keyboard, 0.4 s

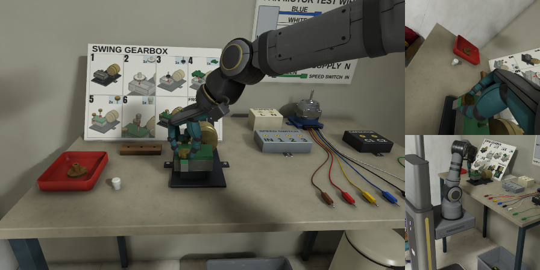R -29 240 427, 1 100 -1, -90 1 43, 10, tips 11 22 104, 13 54 105, 5 37 54. Base. Camera 1179, 2 42 91, 100 -4 0

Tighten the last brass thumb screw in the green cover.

> e37 x10 thumb 1 2 -1 index 1 -4 -2 middle 0 1 -1
